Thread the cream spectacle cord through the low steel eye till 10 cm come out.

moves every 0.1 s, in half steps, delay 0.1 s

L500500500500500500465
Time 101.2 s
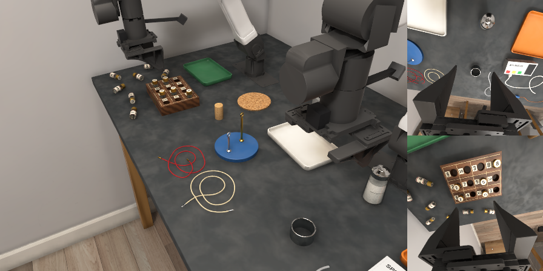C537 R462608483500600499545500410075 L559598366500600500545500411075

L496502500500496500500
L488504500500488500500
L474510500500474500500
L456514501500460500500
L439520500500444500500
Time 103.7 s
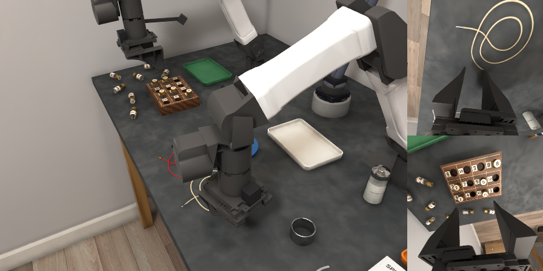C537 R462608483500600499545500410075 L503632367500600500575500566040

L500502500
L501504502
L500506504
L501508506
L500510507
L500514507
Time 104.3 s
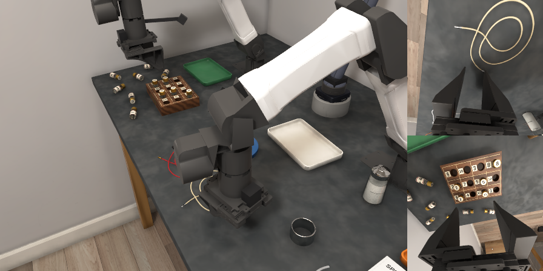C537 R462608483500600499545500410075 L503633368500600500575500566040

L499516506
L499516503
L501514502
L501510502
L501508502
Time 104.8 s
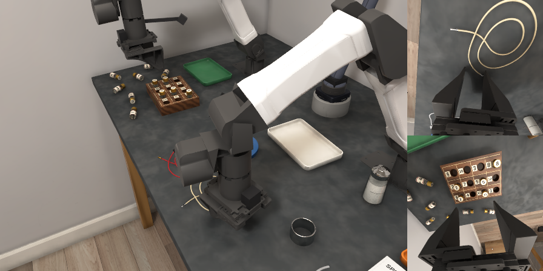C537 R462608483500600499545500410075 L503636369500600500575500566040

hold
L500504500
hold
hold
L500504500500500500460
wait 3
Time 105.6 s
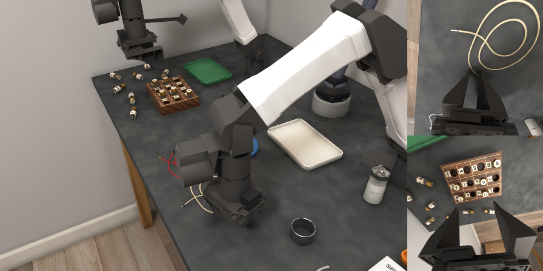C537 R462608483500600499545500410075 L503637369499600500575501566001

hold
hold
hold
hold
hold
R502500496497494502460 L504500502
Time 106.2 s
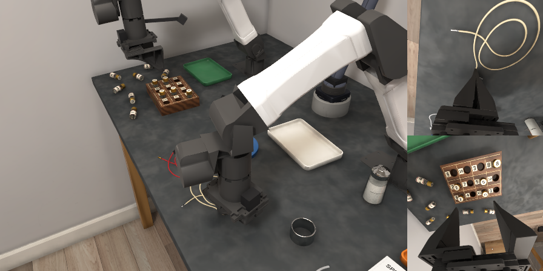C537 R462608483500600499545500410075 L503637369499600500575501566000

R504498488494486506460 L504494502501504497500
R508494479487474510470 L505482504501514497500
R511492465482462516500 L504470507499528498500
R515490456475450520500 L506462510499546498500
R520488448471442525500 L510456513498564497500
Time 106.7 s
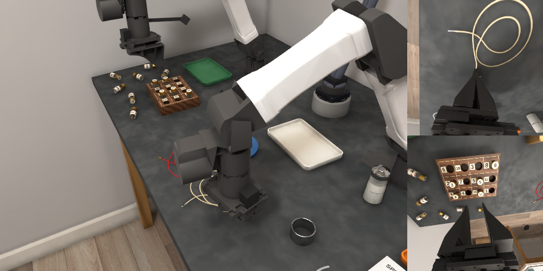C537 R464607478493599490561496421030 L503633370500600500582500557000

R525488445469438526500 L509456515498578497500
R526488444469438526500 L511462517496586498500
R526486444469436526500 L510470520491590501500
R523484446471438525500 L511478521489588505500
R525486445471438525500 L510486524487588506500
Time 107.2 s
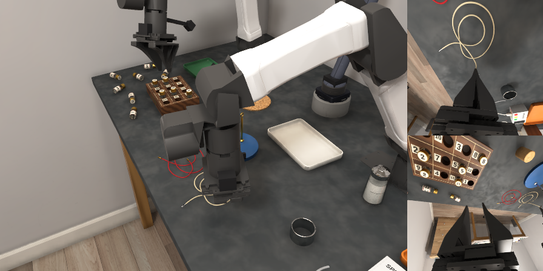C537 R469604465485590460592498461030 L506624374499600495600501494000

R524490443471440525500 L509490525486588508500
R528498443469440526500 L509494525486588508500
R531506441469438526500 L510494524485586509500
R538518439469438526500 L511492526485588509500
R539526438469438526500 L510492527486588511500
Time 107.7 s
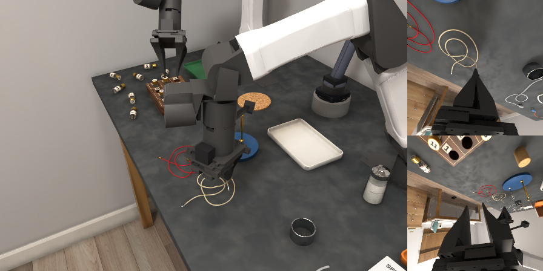C537 R476604452495575434598515509030 L508622380486598489571502430000

R539532438469436526500 L510492527486588511500
R539530438469436526500 L510494527487588510500
R541530437471438525500 L508494528491586512500
R541532437471438525500 L509496530495586515500
R542534439471440525500 L509498530503584520500
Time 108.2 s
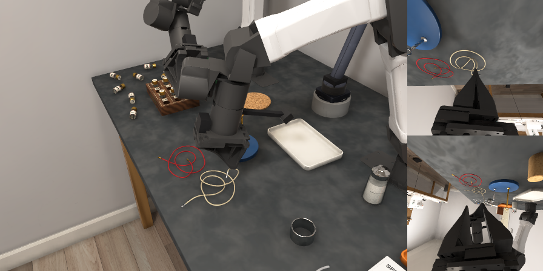C537 R485611437519558421577542549030 L510621386471596496507497400000

R544534442473442524500 L508502532509584523500
R545534447475448520500 L509502534516584526500
R542536450480458517500 L511502533519584526500
R539532460486472511500 L511502533519584526500
R532528468491484505500 L513502532519584526500
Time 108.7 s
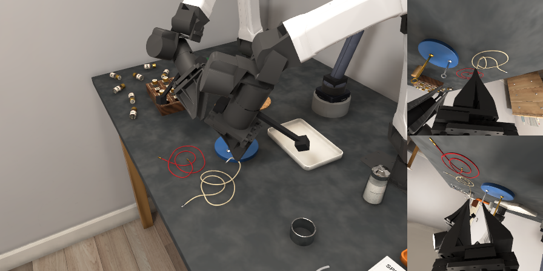C537 R495619424542548423544564563030 L513621394461587529442501419000

R524520478 L513502532520584525500
R518514487 L512502530519582523500
L512502528518576522500
R503504498 L515502524517568520500
L512500519512550516500
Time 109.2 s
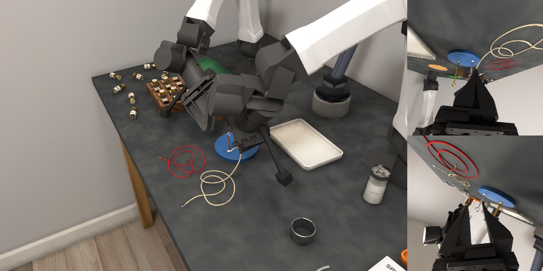C537 R499622420545546424540566564030 L516622401477574564404494472000

L508500514508532509500
L504500507505516504500
L502500503
hold
hold
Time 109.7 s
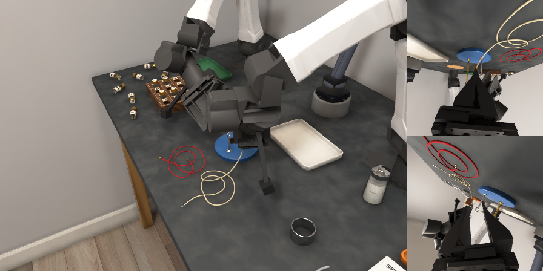C537 R499622420545546424540566564030 L517622403486569571401490491000

hold
hold
R500502500501500502494
R502502499 L499500503500502504500
R503502498 L500500504499506510500
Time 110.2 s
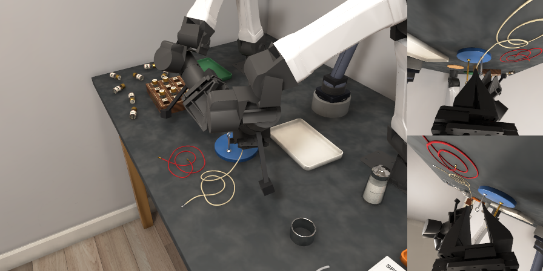C537 R499622420545546424539566564024 L517622403486569571401490491000

R509500495 L501500509500510519500
R513498494 L499498514500512526500
R516498492 L500498519498516534500
R518498491 L498498520498518539500
R518498491 L496500521500518538500
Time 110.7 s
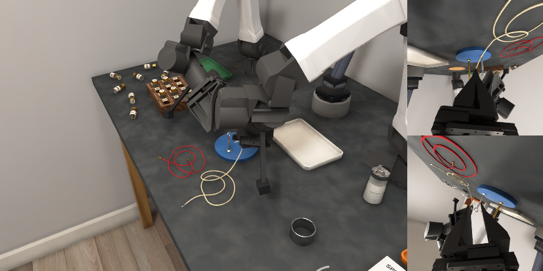C537 R502622418545547424539566564024 L517622406480567572404471500000

R516498492 L494500520499516533500
R510498494 L492500517499512522500
R507498496 L491500512499508514500
L492500510
hold
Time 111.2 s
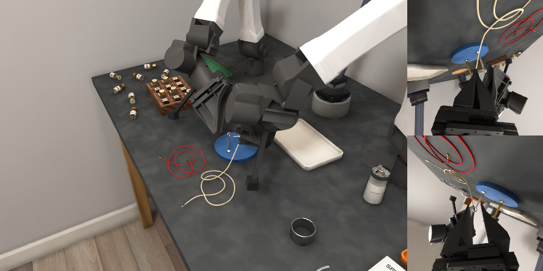C537 R505622417545547424539566564024 L516622410474562574413452509000

L498500504
hold
hold
hold
R502500499500500500491 L498500501
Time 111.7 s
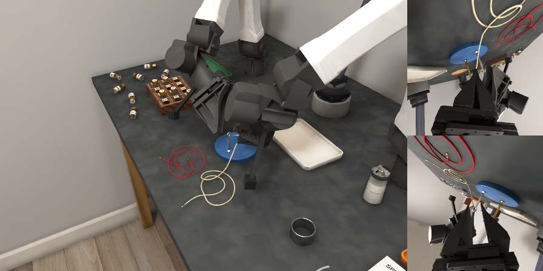C537 R505622417545547424539566564024 L515622410474562574413452510000

hold
R503498498 L497498502
R503498498 L495498503
R504500495 L494498501
R506500494 L493498504
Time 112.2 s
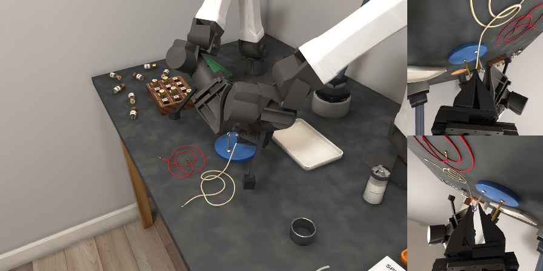C537 R506622417546547424539566564015 L515622410474562574413452510000

R506500494 L494500506
R507500493 L494502506
R507498493 L493502504
R507498493 L491502505
R507500493 L491504505
